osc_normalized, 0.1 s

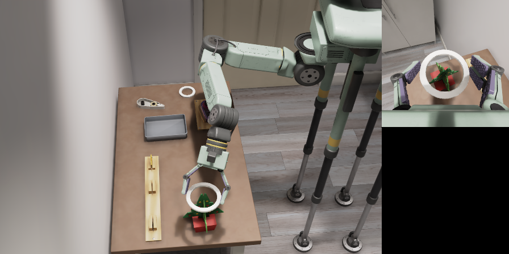R 592 561 960, 22 70 -67, 97 -22 9, 103. Base. Camera 565 1381 2108, 5 -69 -72, -100 -6 -2

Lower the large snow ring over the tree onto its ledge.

[-0.002, 0.003, -0.080, 0.000, 0.000, 0.000, -0.68, 0.000, 0.000, 0.000]
